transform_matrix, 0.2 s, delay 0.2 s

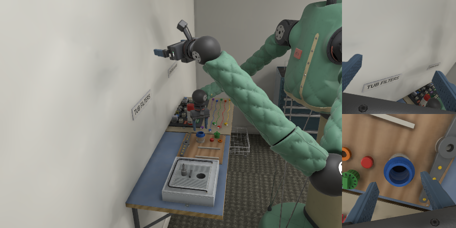R 554 -358 98, 0 0 -100, 99 11 0, 66. L 781 114 698, 38 -92 -7, -91 -39 13, 110. Camera 936 1116 884, -12 -90 -41, -98 17 -7
right matrix: -0.113 0.994 -0.005 0.554 0.994 0.113 0.001 -0.358 0.002 -0.005 -1.000 0.098; gripper: 0.066
left matrix: 0.151 -0.911 0.384 0.781 -0.014 -0.391 -0.920 0.114 0.988 0.134 -0.072 0.698; gripper: 0.110

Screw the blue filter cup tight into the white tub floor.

right matrix: -0.113 0.994 -0.007 0.555 0.994 0.113 0.000 -0.360 0.001 -0.007 -1.000 0.066
left matrix: 0.150 -0.911 0.384 0.781 -0.014 -0.391 -0.920 0.114 0.989 0.133 -0.071 0.698
